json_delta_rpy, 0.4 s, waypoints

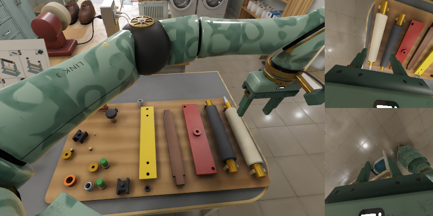R 507 -458 290, -1 -1 -100, -100 -5 1, 48. L 537 -82 159, 0 0 -100, -49 87 0, 66. Base. Head 25 49. Camera 169 32 495, 60 28 -75, 42 -91 0

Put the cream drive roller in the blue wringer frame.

{"right": {"position": {"x": -0.1, "y": 0.0, "z": 0.0}}, "left": {"position": {"x": 5.4, "y": -11.9, "z": -37.9}, "rotation": {"roll": 0.0, "pitch": 0.0, "yaw": -0.5}}}
